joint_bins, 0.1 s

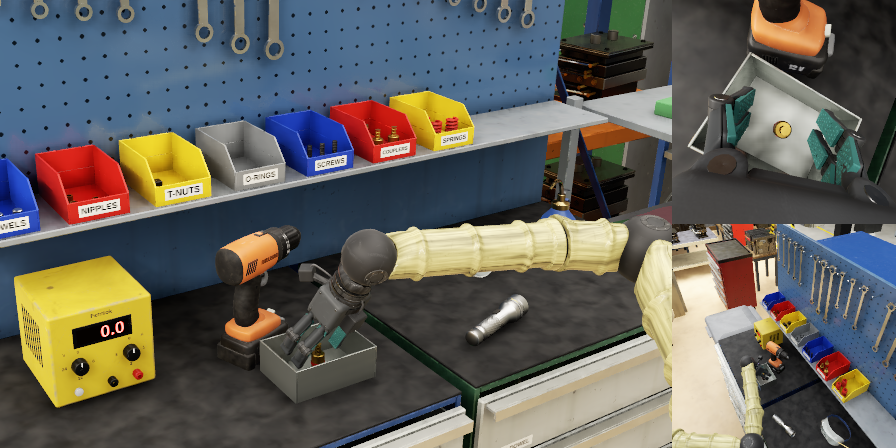R joints 146 80 41 114 73 78 63, 689 -585 58, 43 -26 -86, -51 -86 0, 80. Torso joints 612. Camera 383 798 877, 18 -90 -39, -98 -20 2

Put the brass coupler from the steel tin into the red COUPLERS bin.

127 128 127 128 127 126 129 182 128
